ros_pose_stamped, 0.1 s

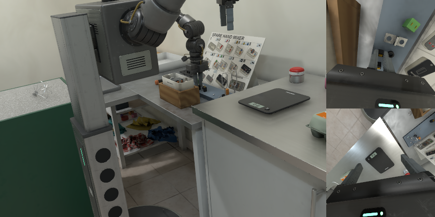R 380 -260 399, 0 0 -100, 46 89 0, 110. L 505 156 50, 0 0 -100, 100 4 0, 15. Base. Camera -366 -1213 568, 40 84 -36, 88 -47 -12
right_pose: {position: {x: 0.3802, y: -0.2596, z: 0.3995}, orientation: {x: 0.235, y: 0.972, z: -0.001, w: 0.001}}
right_gripper: {position: 0.1100}
left_pose: {position: {x: 0.5054, y: 0.1563, z: 0.0498}, orientation: {x: -0.693, y: -0.721, z: 0.000, w: 0.001}}
left_gripper: {position: 0.0146}
base: {forward: 0.0000, left: 0.0000, turn_left: 0.000}

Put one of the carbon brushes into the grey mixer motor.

right_pose: {position: {x: 0.3802, y: -0.2595, z: 0.3995}, orientation: {x: 0.235, y: 0.972, z: -0.001, w: 0.001}}
left_pose: {position: {x: 0.5048, y: 0.1563, z: 0.0737}, orientation: {x: -0.693, y: -0.721, z: -0.001, w: 0.000}}
left_gripper: {position: 0.0005}
